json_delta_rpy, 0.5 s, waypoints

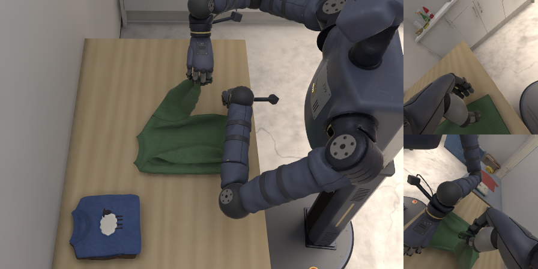R 429 -107 254, -1 0 -100, -13 99 0, 0, tips 14 37 125, 19 53 126, 6 51 127, -13 47 122, -28 49 109. L 312 -140 54, -1 7 -100, -11 99 7, 42, tips 15 -18 124, 21 -75 125, 4 -75 125, -13 -76 122, -28 -78 109. Base. Camera 407 781 1327, 1 -54 -84, -100 -9 4

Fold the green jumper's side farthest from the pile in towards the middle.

{"right": {"position": {"x": -0.6, "y": 25.2, "z": 7.1}, "rotation": {"roll": 0.1, "pitch": -0.6, "yaw": -4.4}, "thumb": {"thumb_x": 4.1, "thumb_y": 30.3, "thumb_z": -12.9}, "index": {"index_x": 0.5, "index_y": -15.5, "index_z": -6.0}, "middle": {"middle_x": -0.5, "middle_y": -11.0, "middle_z": -5.7}, "ring": {"ring_x": 0.0, "ring_y": 0.2, "ring_z": -0.1}, "little": {"little_x": 0.1, "little_y": 0.7, "little_z": 0.0}}, "left": {"position": {"x": 0.6, "y": -8.7, "z": -16.7}, "rotation": {"roll": 1.8, "pitch": 0.0, "yaw": 0.0}, "thumb": {"thumb_x": 0.0, "thumb_y": 0.2, "thumb_z": 0.2}, "index": {"index_x": -0.2, "index_y": -0.1, "index_z": -0.2}, "middle": {"middle_x": 0.0, "middle_y": -0.1, "middle_z": 0.0}, "ring": {"ring_x": 0.2, "ring_y": -0.3, "ring_z": 0.1}, "little": {"little_x": 0.3, "little_y": 0.3, "little_z": 0.0}}}
